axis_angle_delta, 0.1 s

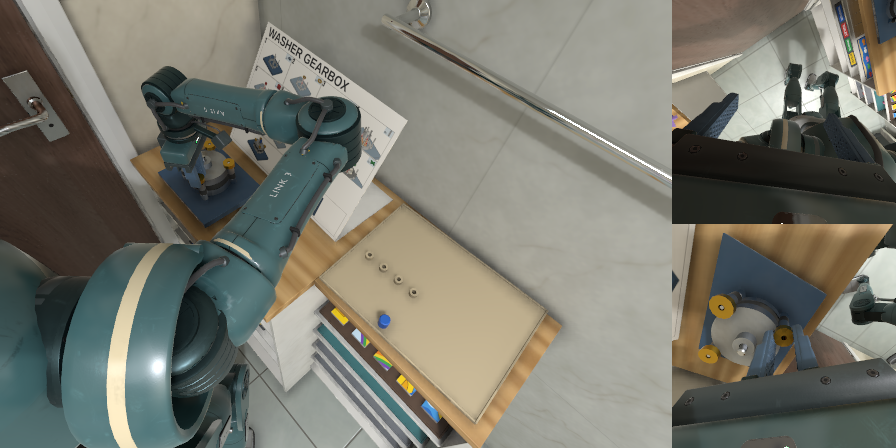R 467 -105 90, 1 0 -100, -99 11 -1, 23. L 240 243 453, 0 0 -100, 0 -100 0, 110. Base. Camera -56 -344 679, 57 -7 -82, -2 -100 8

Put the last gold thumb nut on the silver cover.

right position: 0.0 -0.1 -0.1; rotation: 0.00 0.00 -1.00 26.5; gripper: 1.3
left position: 0.0 0.0 0.0
base: 0.0 0.0 0.0
